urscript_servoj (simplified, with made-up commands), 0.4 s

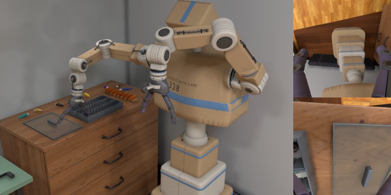R joints 43 91 -53 100 -67 -3 98, 306 -564 28, 19 0 -98, 98 1 19, 126, tips 0 -101 126, 0 102 129. L joints 143 -6 -126 77 -63 59 -100, 401 81 294, 0 0 -100, 0 -100 0, 126, tips 0 75 146, 0 -74 147. Torso joints 459. Base. Camera 1336 832 856, -70 -60 -38, -65 76 0
right: servoj([0.7471, 1.5846, -0.9296, 1.7439, -1.1662, -0.0530, 1.7125])
right: rq_move(0)
right: set_thumb([0.000, -0.101, 0.126])
right: set_index([0.000, 0.102, 0.129])
left: servoj([2.4984, -0.0975, -2.1926, 1.3363, -1.1059, 1.0254, -1.7529])
left: rq_move(0)
left: set_thumb([0.000, 0.075, 0.146])
left: set_index([0.000, -0.074, 0.147])
set_torso([0.459])
set_base([0.000, 0.000, 0.0000])

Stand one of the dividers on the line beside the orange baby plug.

right: servoj([0.7959, 1.5993, -0.8705, 1.7642, -1.2687, -0.0320, 1.7302])
right: set_thumb([0.000, -0.101, 0.127])
right: set_index([0.000, 0.103, 0.129])
set_base([0.000, 0.000, 0.0001])
